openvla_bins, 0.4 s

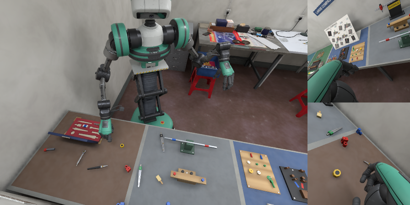R -271 218 888, 2 67 74, 5 74 -67, 20, tips 17 22 106, 17 72 107, 7 43 75, -10 40 66, -21 39 59. L 429 -128 896, -2 67 74, -31 -71 64, 96, tips 15 12 123, 21 -106 124, 4 -106 125, -13 -107 122, -28 -104 102. Base. Camera 1659, 2 -67 -74

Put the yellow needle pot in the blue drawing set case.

175 158 130 129 120 119 53 128 128 128 128 128 128 128 128 128 128 128 128 128 128 128 128 128 128 128 128 128 255 128 128 128 128 128 128 128 128 128 128 128 128 128 128 128 128 128 128
